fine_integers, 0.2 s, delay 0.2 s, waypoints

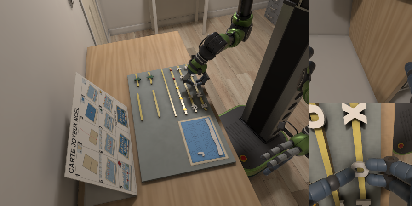R 395 -130 22, 3 -1 -100, -95 30 -3, 13, tips 0 -15 129, 12 15 130, -12 15 130. L 492 370 144, 94 -5 -34, -34 2 -94, 126, tips 0 75 145, 12 -74 147, -12 -74 147. Base. Camera 869 469 776, -25 -61 -76, -88 47 -9
39531,-12979,2162,-18431,25198,-357,1291,0,-1540,12890,1151,1455,12991,-1151,1467,13012,49200,37007,14373,-14327,15061,-10554,12610,0,7509,14541,1152,-7406,14654,-1152,-7406,14654,0,0,0

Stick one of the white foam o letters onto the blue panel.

39566,-12905,2700,-18320,25283,-371,0,0,-1298,12852,1152,1240,12982,-1152,1182,13011,49227,37032,14360,-14325,15061,-10551,12610,0,7496,14548,1152,-7410,14652,-1152,-7410,14652,-9,26,3
